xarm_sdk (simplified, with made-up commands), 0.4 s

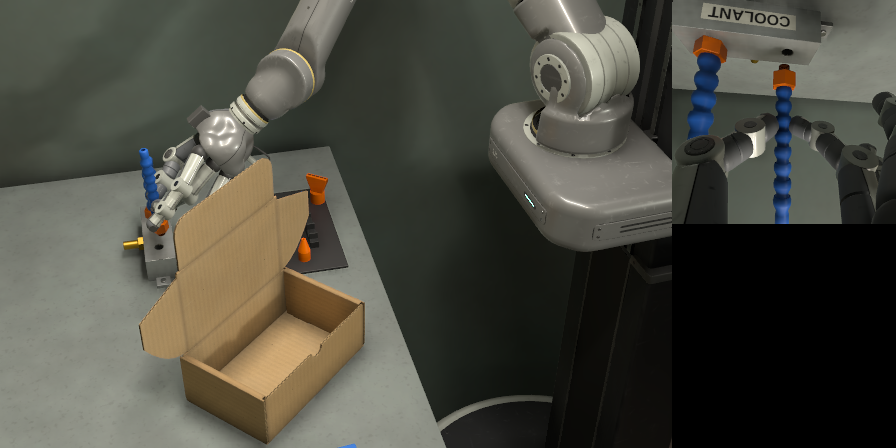R 653 -190 131, 78 4 -62, -5 100 1, 9, tips 0 -18 175, 30 94 176, 0 15 177, -30 94 176. Base. Camera 718 1133 1040, -20 -77 -60, -96 26 -2
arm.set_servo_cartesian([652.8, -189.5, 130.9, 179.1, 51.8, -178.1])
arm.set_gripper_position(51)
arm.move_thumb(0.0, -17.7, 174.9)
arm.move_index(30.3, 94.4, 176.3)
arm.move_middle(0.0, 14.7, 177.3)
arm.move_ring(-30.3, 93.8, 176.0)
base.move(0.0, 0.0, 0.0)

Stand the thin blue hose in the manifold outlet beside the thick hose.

arm.set_servo_cartesian([659.3, -187.7, 121.0, 179.2, 55.5, -177.8])
arm.set_gripper_position(0)
arm.move_thumb(0.0, -4.7, 169.9)
arm.move_index(30.3, 92.4, 177.3)
arm.move_middle(0.0, -5.3, 168.3)
arm.move_ring(-30.3, 91.8, 177.0)
